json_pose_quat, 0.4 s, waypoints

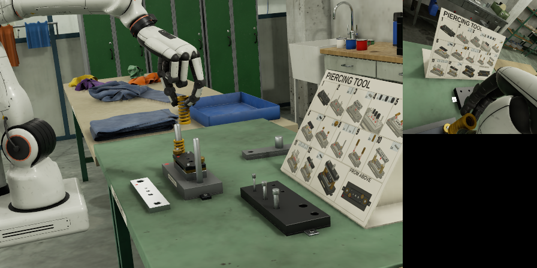R 455 -225 236, 1 0 -100, 73 -68 1, 22, tips 22 44 176, 33 88 178, 8 87 178, -14 60 80, -31 60 72. Base. Camera 129 -1501 469, 27 93 -24, 95 -30 -9
{"arm": {"position": [0.455, -0.225, 0.236], "rotation": [0.002, 0.917, 0.399, 0.004], "gripper": 0.022, "thumb": [0.022, 0.044, 0.176], "index": [0.033, 0.088, 0.178], "middle": [0.008, 0.087, 0.178], "ring": [-0.014, 0.060, 0.080], "little": [-0.031, 0.060, 0.072]}, "base": [0.000, 0.000, 0.000]}

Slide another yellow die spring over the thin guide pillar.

{"arm": {"position": [0.460, -0.292, 0.226], "rotation": [0.012, 0.890, 0.455, 0.008], "gripper": 0.007, "thumb": [0.023, 0.059, 0.172], "index": [0.032, 0.082, 0.176], "middle": [0.008, 0.079, 0.175], "ring": [-0.014, 0.061, 0.080], "little": [-0.030, 0.059, 0.073]}}
